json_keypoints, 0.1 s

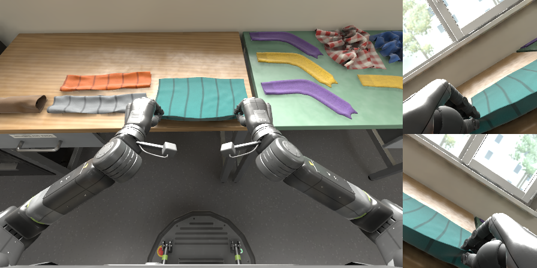R 463 -117 827, 55 14 -82, 83 0 56, 0, tips 14 40 125, 23 51 126, 4 50 126, -12 47 122, -28 49 109. L 462 132 828, 56 -13 -82, -83 -2 -56, 0, tips 16 -40 125, 24 -50 126, 4 -47 126, -13 -47 122, -28 -49 109. Base. Head 0 52. Camera 131 0 1271, 51 0 -86, 0 -100 0
{"right": {"points": [396.8, -133.8, 925.8, 454.6, -116.5, 821.6, 471.2, -116.6, 832.7], "thumb": [14.3, 39.9, 125.0], "index": [22.7, 50.9, 125.9], "middle": [4.3, 49.9, 125.8], "ring": [-12.3, 47.4, 122.0], "little": [-27.6, 49.0, 109.1]}, "left": {"points": [395.4, 147.2, 926.4, 454.0, 131.6, 822.3, 470.5, 132.0, 833.5], "thumb": [15.9, -39.6, 125.3], "index": [23.5, -50.2, 125.7], "middle": [4.1, -47.4, 126.2], "ring": [-12.7, -47.1, 121.5], "little": [-28.0, -49.0, 109.3]}, "base": [0.0, 0.0, 0.000], "head": [0.000, 0.907]}

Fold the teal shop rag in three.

{"right": {"points": [425.8, -134.2, 941.1, 468.3, -116.5, 829.8, 486.4, -116.4, 838.5], "thumb": [17.0, 60.8, 116.9], "index": [20.3, 37.9, 121.1], "middle": [4.7, 44.3, 123.0], "ring": [-12.3, 47.3, 122.0], "little": [-27.5, 49.0, 109.1]}, "left": {"points": [424.3, 147.3, 941.8, 467.7, 131.7, 830.5, 485.7, 132.0, 839.3], "thumb": [16.9, -60.1, 117.7], "index": [20.2, -38.1, 120.9], "middle": [4.6, -41.8, 123.2], "ring": [-12.4, -46.8, 122.0]}, "head": [-0.002, 0.906]}
